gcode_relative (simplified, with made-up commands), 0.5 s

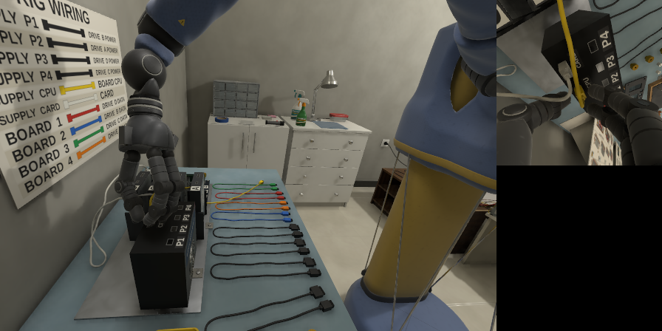R 272 -1047 971, 43 6 -90, 41 87 26, 24, tips 0 -24 177, 15 22 178, -15 23 178. Base. Camera 622 -898 1231, -91 9 -41, 6 100 7

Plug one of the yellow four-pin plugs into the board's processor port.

G91 G1 X0.0 Y0.0 Z0.0 A0.0 B0.0 C0.0 S8.6
M100 (thumb) 0.0 10.4 0.2
M100 (index) 0.0 -8.5 0.1
M100 (middle) 0.0 -8.6 0.2
